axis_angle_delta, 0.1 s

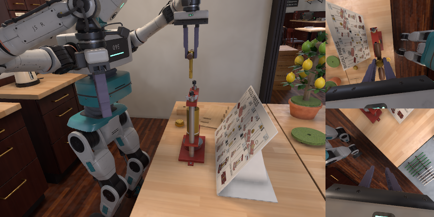R 400 -395 349, 0 0 -100, 77 -64 0, 42. L 500 39 423, -1 0 -100, -97 -25 1, 25. Base. Camera 784 -781 571, -43 81 -41, 90 44 -6

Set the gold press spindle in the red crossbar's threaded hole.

right position: 0.0 0.0 0.0; rotation: 0.96 -0.26 0.11 0.1
left position: 1.8 -3.4 -1.5; rotation: -0.03 -0.78 0.63 0.8; gripper: 0.0
base: 0.0 0.0 0.0
